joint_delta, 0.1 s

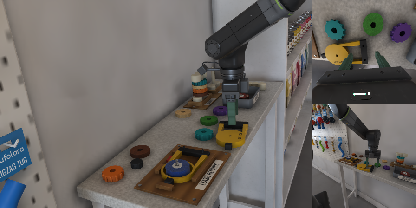R joints -10 28 94 0 58 -22, 499 15 39, 0 0 -100, 54 -84 0, 69. Torso joints 352. Base. Camera -70 715 416, 76 -56 -34, -62 -78 -11

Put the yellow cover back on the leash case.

R499505504500492501467 B500500500
